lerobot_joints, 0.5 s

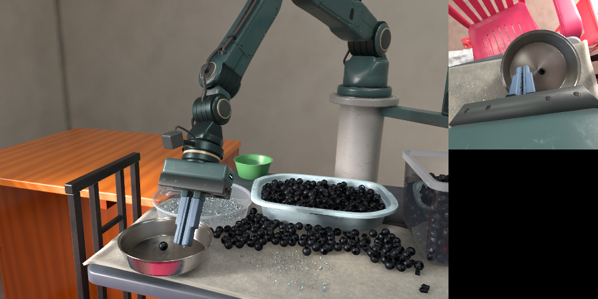R joints -15 67 80 -15 3 -25, 607 238 47, 40 38 -84, 70 -72 1, 3. Camera 803 761 334, -44 -86 -25, -89 45 1
{"j1.pos": -15.0, "j2.pos": 67.1, "j3.pos": 79.9, "j4.pos": -15.1, "j5.pos": 2.9, "j6.pos": -24.5, "grip.pos": 3}

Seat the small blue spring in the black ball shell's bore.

{"j1.pos": -18.5, "j2.pos": 63.3, "j3.pos": 81.8, "j4.pos": -6.5, "j5.pos": 5.2, "j6.pos": -39.9, "grip.pos": 5}
